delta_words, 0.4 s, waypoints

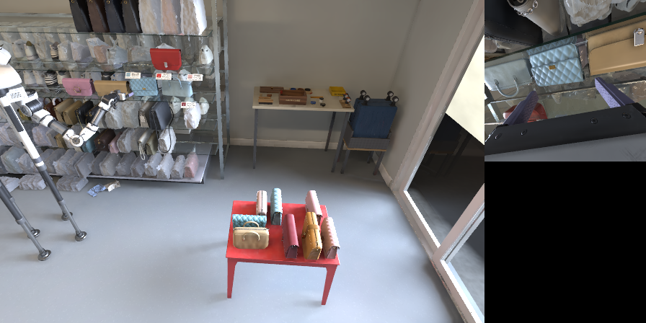R -934 848 2074, 21 14 97, -98 0 21, 110. Base. Camera 1969, 0 59 81, 100 -1 0

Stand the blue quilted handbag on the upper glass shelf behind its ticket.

R right 24 up 2 away 117
